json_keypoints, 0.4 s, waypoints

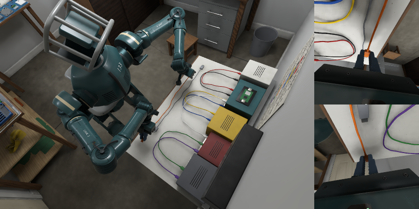R 310 -107 64, 5 -46 -89, 99 11 0, 11. L 308 381 66, 5 46 -89, -100 7 -2, 15. Base. Camera 672 -232 982, -39 31 -86, 80 58 -15
{"right": {"points": [303.7, -51.8, 170.6, 294.7, -108.5, 64.1, 325.6, -105.0, 64.1]}, "left": {"points": [301.8, 325.6, 171.9, 290.3, 382.1, 65.3, 325.0, 379.6, 65.9]}, "base": [0.0, 0.0, 0.000]}

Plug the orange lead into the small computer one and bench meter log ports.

{"right": {"points": [346.0, 23.7, 268.6, 369.0, -28.4, 162.5, 385.6, -17.3, 162.5]}, "left": {"points": [334.6, 310.5, 273.5, 357.6, 363.1, 167.7, 374.5, 352.3, 167.9]}}
